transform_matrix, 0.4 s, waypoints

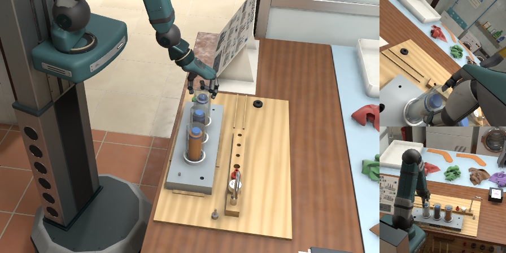R 466 107 180, 0 0 -100, 97 22 0, 39, tips 19 9 125, 13 82 126, 6 44 69. Base. Camera 923 -1009 1096, -31 68 -66, 90 43 3
matrix: -0.223 0.975 0.000 0.466 0.975 0.223 -0.002 0.107 -0.002 -0.001 -1.000 0.180; gripper: 0.039; thumb: 0.019 0.009 0.125; index: 0.013 0.082 0.126; middle: 0.006 0.044 0.069
base: 0.000 0.000 0.000

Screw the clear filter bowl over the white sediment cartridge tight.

matrix: -0.222 0.975 -0.002 0.466 0.975 0.222 -0.002 0.107 -0.002 -0.002 -1.000 0.180; gripper: 0.028; thumb: -0.008 0.018 0.124; index: 0.039 0.073 0.125; middle: 0.006 0.044 0.068
